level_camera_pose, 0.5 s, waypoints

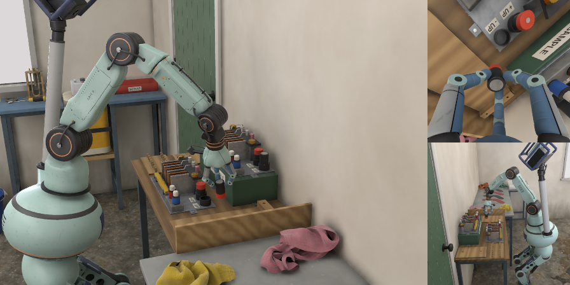R 9 673 1531, 7 96 26, 77 -21 60, 28, tips 0 -24 147, 15 9 144, -22 13 146. Base. Camera 782, 0 33 94, 100 1 0
R502668633507596526577479560028t500500500i500500500m500500500 B500500500

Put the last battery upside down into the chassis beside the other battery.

R492668644495599512524489596014t500506498i499499499m507492496
